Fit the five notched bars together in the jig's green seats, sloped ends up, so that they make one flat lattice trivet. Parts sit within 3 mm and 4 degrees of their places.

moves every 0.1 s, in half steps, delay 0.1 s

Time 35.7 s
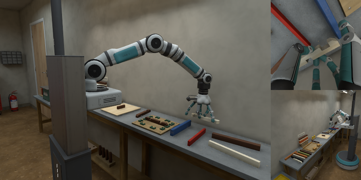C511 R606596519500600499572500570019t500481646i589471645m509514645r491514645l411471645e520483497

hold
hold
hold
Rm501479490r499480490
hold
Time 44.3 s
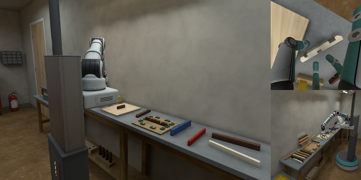C511 R423605639500600500472500596060t500462646i612464629m522531647r478531646l388464630e432480558

R501514496500502500500
R501522496
R502526497
R501522498
R500516497
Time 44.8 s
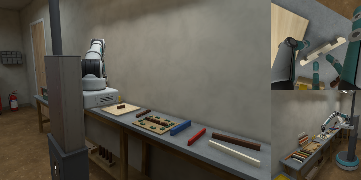C511 R424611639500600500473500596060t500462646i613464629m522531647r478531646l388464630e432484560

R500512497
R500510497
R499510502
R495512507
R497518508m500502501r500501501
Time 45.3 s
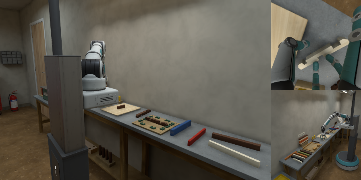C511 R423614640500600500473500596058t500462646i613464629m522528646r478529645l388464630e432487561

R497524508r500503502
R496524509m500506502
R497520508m500504502r500503502
R496498517500500500500m500500501r501500500
R495488514m500499500
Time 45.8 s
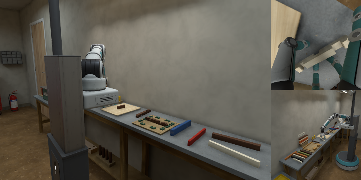C511 R422618644500600500473500596061t500462646i613464629m522532647r477532647l388464630e431492563

R495470507r500499499
R497450500
R503442490
R506448482
R502468487
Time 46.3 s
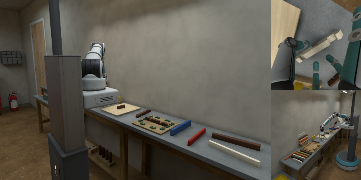C511 R422608645500600500473499596060t500462646i613464629m522531647r478531646l388464630e431485561

hold
R500500497
hold
hold
hold
